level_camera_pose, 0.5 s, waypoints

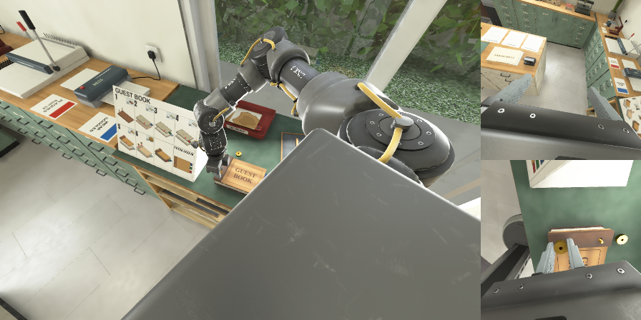R -86 681 404, 0 100 0, 21 0 98, 24. L -641 130 -236, -75 56 36, 44 0 90, 110. Base. Head -46 56. Camera 756, 0 83 56, 100 0 0
R479670351500600500521500598024 L340532191425556536544500590110 B500500500 E500500

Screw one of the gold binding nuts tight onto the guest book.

R478673351500600500521500598000 E501500
